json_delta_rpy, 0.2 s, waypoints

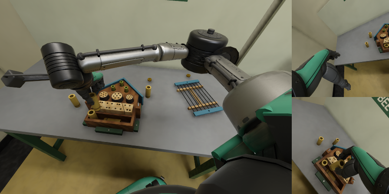R 443 -10 185, 0 -1 -100, 97 -24 0, 24, tips 15 28 125, 24 67 126, 7 68 125, -10 41 60, -22 41 54. L 409 330 397, 0 0 -100, -99 16 0, 96, tips 15 12 123, 21 -106 124, 4 -106 125, -13 -107 122, -28 -104 102. Base. Head -28 43. Camera 114 -39 504, 58 -34 -74, -46 -88 4

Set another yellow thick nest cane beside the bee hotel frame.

{"right": {"position": {"x": 30.6, "y": 52.5, "z": 8.9}, "rotation": {"roll": -0.4, "pitch": 0.2, "yaw": 0.0}, "grip": 0.09, "thumb": {"thumb_x": 0.0, "thumb_y": 4.7, "thumb_z": -1.0}, "index": {"index_x": -0.8, "index_y": -1.7, "index_z": -0.4}, "middle": {"middle_x": -0.6, "middle_y": -3.3, "middle_z": -1.2}, "ring": {"ring_x": 0.0, "ring_y": -0.2, "ring_z": 0.1}, "little": {"little_x": 1.0, "little_y": 0.0, "little_z": 1.0}}, "left": {"position": {"x": 0.4, "y": 0.8, "z": -0.4}, "rotation": {"roll": -0.1, "pitch": 0.0, "yaw": 0.0}}, "base": {"forward": 0.0, "left": -0.1, "turn_left": 0.0}}
